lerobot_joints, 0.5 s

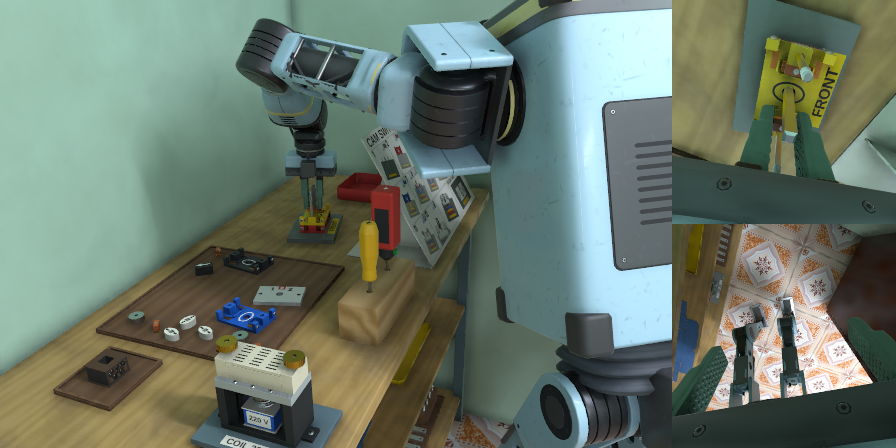R joints 102 37 -57 131 -76 115 -85, 330 -157 301, 0 0 -100, 0 -100 0, 110. L joints -53 136 42 81 109 -57 8, 547 384 78, 1 1 -100, -32 -95 -1, 19. Torso joints 457. Base. Camera -723 545 572, 91 -15 -39, -18 -98 -4
{"right_j1.pos": 102.2, "right_j2.pos": 37.3, "right_j3.pos": -57.1, "right_j4.pos": 131.3, "right_j5.pos": -76.0, "right_j6.pos": 115.1, "right_j7.pos": -84.8, "right_grip.pos": 100, "left_j1.pos": -53.5, "left_j2.pos": 135.8, "left_j3.pos": 41.9, "left_j4.pos": 80.8, "left_j5.pos": 109.4, "left_j6.pos": -56.7, "left_j7.pos": 7.6, "left_grip.pos": 17, "t1.pos": 457.1, "forward.pos": 0.0, "left.pos": 0.0, "turn_left.pos": 0.0}

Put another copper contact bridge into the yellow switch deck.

{"right_j1.pos": 102.2, "right_j2.pos": 37.3, "right_j3.pos": -57.1, "right_j4.pos": 131.3, "right_j5.pos": -76.0, "right_j6.pos": 115.1, "right_j7.pos": -84.8, "right_grip.pos": 100, "left_j1.pos": -53.9, "left_j2.pos": 135.8, "left_j3.pos": 41.8, "left_j4.pos": 80.7, "left_j5.pos": 109.2, "left_j6.pos": -56.2, "left_j7.pos": 7.6, "left_grip.pos": 15, "t1.pos": 457.2, "forward.pos": 0.0, "left.pos": 0.0, "turn_left.pos": 0.0}
